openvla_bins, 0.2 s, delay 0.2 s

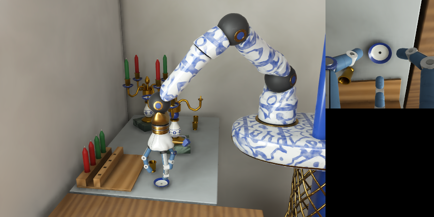R -4 220 1070, 3 95 30, -70 23 -68, 69, tips 0 -43 147, 37 21 146, -37 21 146. Base. Camera 1395, -3 -95 -30

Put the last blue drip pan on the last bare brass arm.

130 145 133 127 127 126 124 128 128 128 128 128 128 128 128 128 128 128 128
